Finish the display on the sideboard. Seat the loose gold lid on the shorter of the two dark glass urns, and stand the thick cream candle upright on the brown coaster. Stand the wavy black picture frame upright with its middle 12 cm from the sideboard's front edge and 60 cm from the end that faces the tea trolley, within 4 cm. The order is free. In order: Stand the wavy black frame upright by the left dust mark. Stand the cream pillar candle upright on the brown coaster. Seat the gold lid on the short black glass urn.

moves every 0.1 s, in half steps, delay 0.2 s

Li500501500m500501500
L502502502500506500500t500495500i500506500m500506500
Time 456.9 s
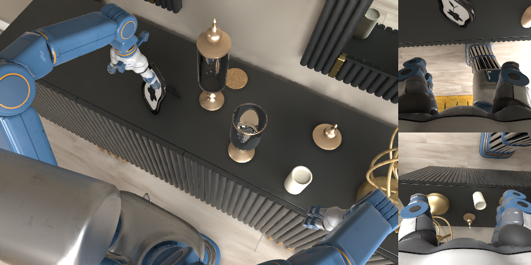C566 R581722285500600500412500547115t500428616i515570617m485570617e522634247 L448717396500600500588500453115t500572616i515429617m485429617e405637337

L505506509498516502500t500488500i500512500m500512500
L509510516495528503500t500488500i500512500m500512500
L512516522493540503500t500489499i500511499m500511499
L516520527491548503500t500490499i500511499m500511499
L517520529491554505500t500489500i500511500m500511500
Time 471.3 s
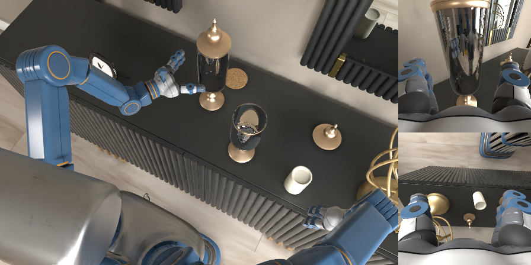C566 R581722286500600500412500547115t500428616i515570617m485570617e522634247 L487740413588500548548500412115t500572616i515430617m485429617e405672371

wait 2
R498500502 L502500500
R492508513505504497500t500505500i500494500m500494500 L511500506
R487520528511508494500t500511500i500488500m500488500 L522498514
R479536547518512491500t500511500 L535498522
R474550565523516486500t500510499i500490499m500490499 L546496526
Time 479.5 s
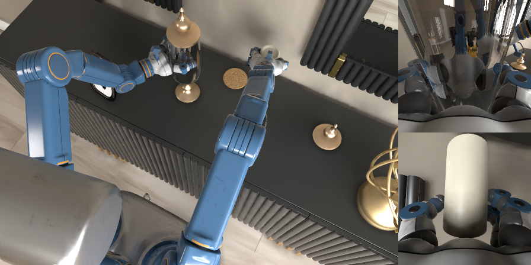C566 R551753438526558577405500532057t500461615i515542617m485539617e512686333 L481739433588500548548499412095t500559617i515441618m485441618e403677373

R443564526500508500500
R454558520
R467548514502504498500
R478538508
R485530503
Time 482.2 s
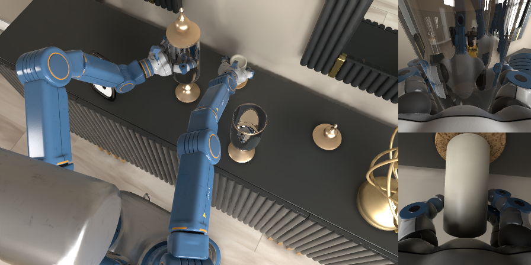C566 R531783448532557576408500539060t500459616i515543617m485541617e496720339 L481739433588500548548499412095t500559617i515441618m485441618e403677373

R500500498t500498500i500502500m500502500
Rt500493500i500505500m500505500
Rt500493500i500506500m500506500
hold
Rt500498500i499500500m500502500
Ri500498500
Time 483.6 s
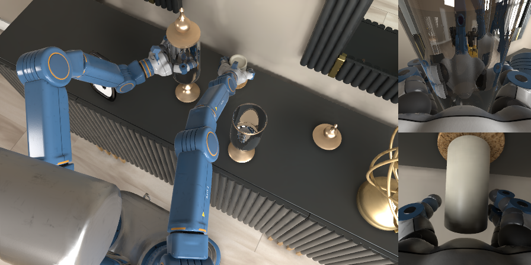C566 R530781445532557576408500539076t500450616i515549617m485549618e492713339 L481739433588500548548499412095t500559616i515441618m485441618e403677373

R505436440489510504500
R532428437483518507500t500503500i500497500m500497500
R560434437480522511500t500505500i500495500m500495500
R580448439479524513500t500505500
R594464439482524511500t500505500i500495500m500495500
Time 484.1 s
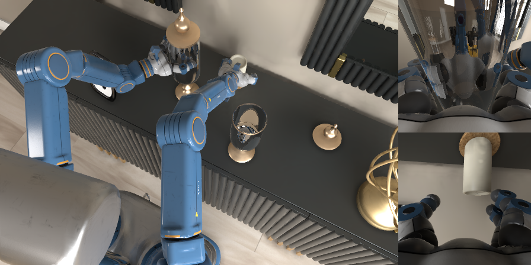C566 R535765429537566566413500549076t500450616i515548617m485548617e488685336 L481740433588500547547499412095t500559616i515441618m485441618e403677373

R602478441486522508500t500505500i500495500m500495500
R604490441489522506500t500501500i500499500m500499500
R602498439491520506500t500506499i500495499m500495499
R599504436495520505500t500502500i500498500m500498500
R595510432497520504500t500505500i500496500m500496500
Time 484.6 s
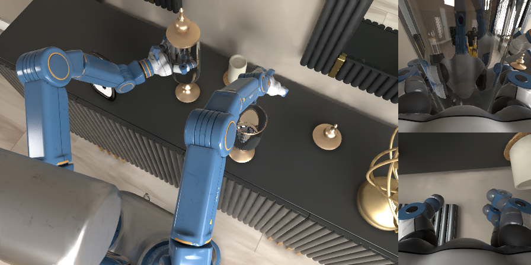C566 R562759412543576548425500566065t500455616i515543617m485543617e506675330 L481740433588500547547499412095t500559616i515441618m485441618e403677373

R590518427498518502500t500510498i500492499m500492499
R585526424498518500500t500500501i500499500m500499500
R579534421500518498500t500498500i500501500m500501500
R571540419502518498500t500495501
R564540426503516496500
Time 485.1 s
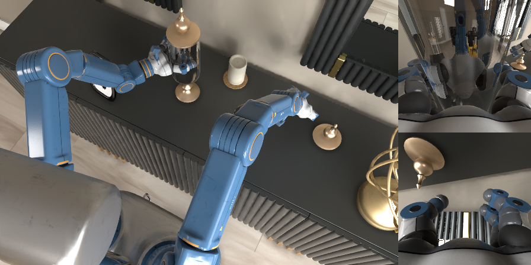C566 R587766392550578539438500579056t500461616i515539617m485539617e519675326 L481739433588500547547499412095t500559616i515441618m485441618e403677373

R558540437503512496500
R549538454503510496500
R540534468
R529526485500504498500
R519518495
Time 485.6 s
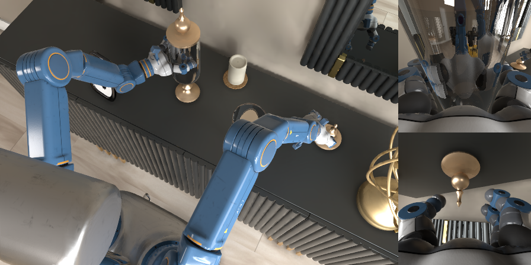C566 R602777376556576535447500585060t500458616i515541617m485541617e526682325 L481739433588500547547499412095t500559616i515441618m485441618e403677373

R506510501
hold
R500498500
hold
hold
hold
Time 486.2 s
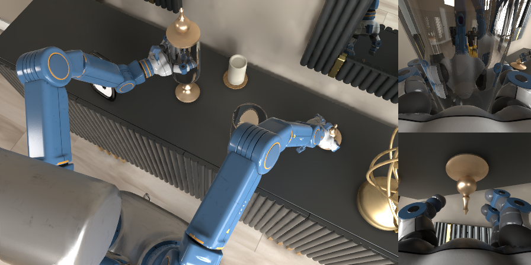C566 R605780376557575534448500586060t500458616i515541617m485541617e528685325 L481740433588500548548499412095t500559616i515441618m485441618e403677373

R507510505 L502492500
R518524511 L504486499
R526538515 L513482494
R529540517 L522482488
R528536515 L531486483
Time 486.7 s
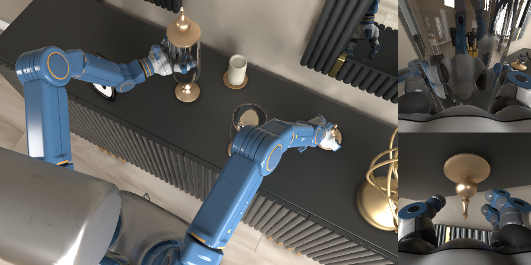C566 R608785379556575534448500586060t500458616i515541617m485541617e531692326 L482738433588500548548500412095t500559616i515441618m485441618e403675373

R522528512t500503500i500497500m500497500 L536490482
R515520507t500508500i500492500m500492500 L542494481
R509514504t500512500i500488500m500488500 L549496478
R506506503t500512500i500488500m500488500 L549496476
Rt500512500i500488500m500488500 L544494479
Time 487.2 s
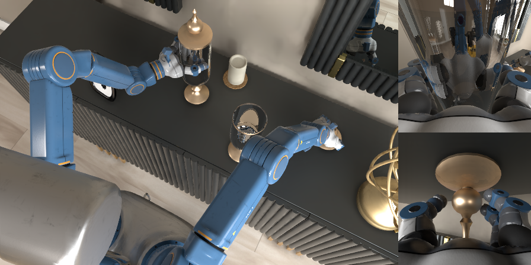C566 R614793382556575534448500586050t500463616i515536617m485536617e536704324 L493737428588500548548500412095t500559616i515441618m485441618e408675373

Rt500502499i500499499m500499499 L538496482e528500501
Rt500509495i500494497m500494497 L529500485e526502501
Rt500518490i500487493m500487493 L521504487
Rt500521488i500483492m500483492 L514506492
R498496498t500519490 L507504495
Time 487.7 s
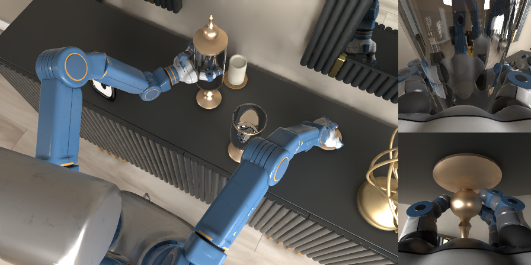C566 R614793382556575534448500586037t500470615i516530617m484530617e536705324 L503738424588500548548500412095t500559616i515441618m484441618e415676373

Rt500520490i499482493m501482493 L503504496
hold
hold
hold
R498484500 L498500498t500487501i501512501m501512501
R494468499 Lt500499500i500501500m500501500
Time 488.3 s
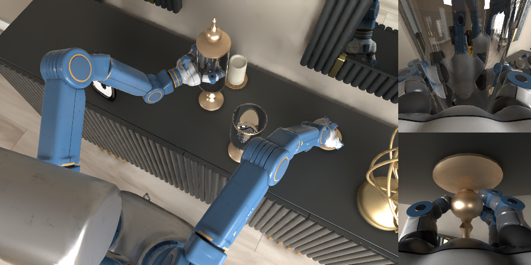C566 R614793382556575534448500586036t500471614i516530617m484530617e536705324 L504740423588500548548500412095t500559616i515441618m485441618e416678374

R488452498 Lt500501500i500499500m500499500
R479440494 Lt500501500i500499500m500499500
R465428494 Lt500501501i500498501m500498501
R452420494 Lt500502501i500498501m500498501
R445416492 Lt500509500i500491500m500494501
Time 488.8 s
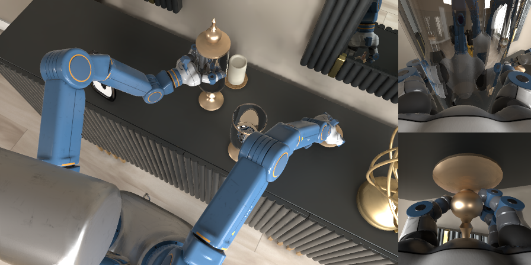C566 R611781381557575534448500585036t500471614i515530617m484530617e531690325 L504740423588500548548500412100t500561616i515439617m485439617e416678374

R441418492 L496500497t500511499m500493500
R439418489 L489500494t500508499m500494499
R439416489i499482492m502482492 L480500488
R441414492 L467498482
R443412492e437436477 L457498478m500499500
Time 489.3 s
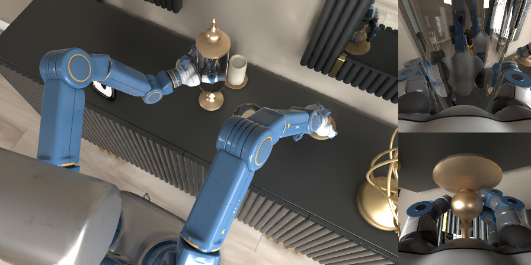C566 R595759379556575534448500585036t500471614i515530617m484530617e516666322 L502740422588500548548500412115t500572615i515429617m485431618e415677374

R443412490e438440473 L446500474
R443414492 L436498470
R441416492 L434500470
R435420490 L439500475
R425428487 L447498480
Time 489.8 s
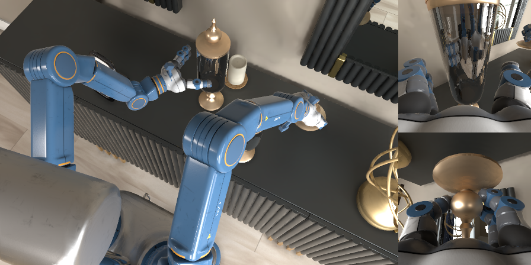C566 R579735377556575534448500585036t500471614i515530617m484530617e499650313 L488740416588500548548500412115t500572615i515429617m485429617e405672371

R417440485 L458498484
R411456486 L469500490
R405470485 L481500495
R407486484 L490500498
R414498483500502500500
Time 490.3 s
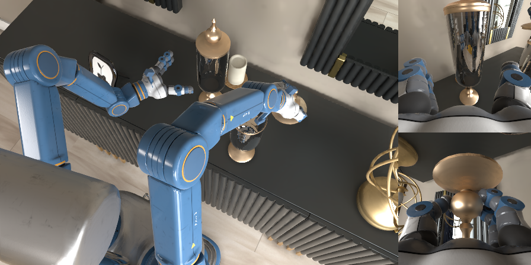C566 R556719374556575535448500585036t500471614i515530617m484530617e479640302 L476740411588500548548500412115t500572615i515429617m485429618e399670369

R429506487
R445512490 L500498498
R461516493
R472518495
R484518497t500519491i498481492m503481492
